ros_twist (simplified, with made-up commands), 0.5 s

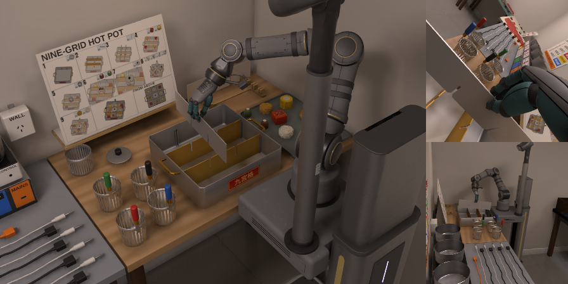R 386 164 203, 10 9 -99, 0 100 9, 0, tips 13 35 104, 20 45 105, 5 44 106. Base. Camera -680 834 1109, 65 -44 -62, -58 -81 -3

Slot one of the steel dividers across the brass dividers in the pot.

twist: {linear: {x: -0.003, y: 0.003, z: -0.062}, angular: {x: 0.00, y: 0.00, z: 0.00}}
gripper: {position: 0.000}
thumb: {thumb_x: 0.000, thumb_y: 0.000, thumb_z: 0.000}
index: {index_x: 0.000, index_y: 0.000, index_z: 0.000}
middle: {middle_x: 0.000, middle_y: 0.000, middle_z: 0.000}
cmd_vel: {linear: {x: 0.000, y: 0.000}, angular: {z: 0.000}}
